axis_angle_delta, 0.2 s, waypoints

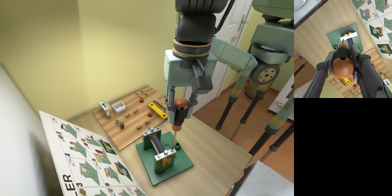R 747 197 288, 0 0 -100, 97 -24 0, 31. Base. Camera 895 415 532, -22 -75 -62, -96 29 -1

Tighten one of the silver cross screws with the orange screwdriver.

position: 0.1 0.0 0.1; rotation: 0.00 0.00 1.00 28.6; gripper: 0.0
base: 0.0 0.0 0.0
